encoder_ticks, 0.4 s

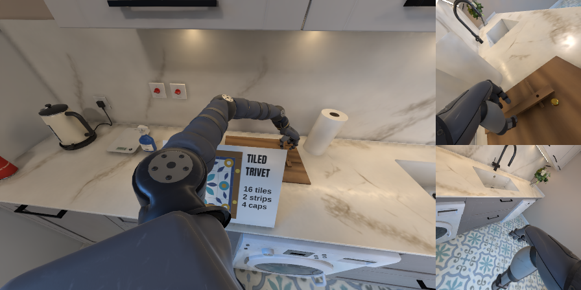R joints 13 63 27 121 68 -103 16, 424 -438 278, 0 0 -100, 100 0 0, 96, tips 15 -12 123, 21 106 124, 4 106 125, -13 107 122, -28 104 102. L joints 83 53 -106 53 129 -41 -49, 654 439 51, 0 0 -100, -86 51 0, 16, tips 15 -25 124, 15 -69 125, 6 -44 74, -10 -41 66, -21 -39 59. Torso joints 822. Base. Head 66 43. Camera 83 76 598, 30 67 -68, 91 -41 0
2198,2759,2353,3423,2826,878,2235,96,15,-12,123,21,106,124,4,106,125,-13,107,122,-28,104,102,2987,2654,845,2651,3510,1580,1493,16,15,-25,124,15,-69,125,6,-44,74,-10,-41,66,-21,-39,59,822,0,0,2048,2798,2538

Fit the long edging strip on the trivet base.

2198,2759,2354,3424,2826,878,2235,96,15,-12,123,21,106,124,4,106,125,-13,107,122,-28,104,102,2986,2652,847,2647,3512,1579,1490,16,15,-25,124,15,-69,125,6,-44,74,-10,-41,65,-21,-39,60,822,0,0,2048,2798,2538
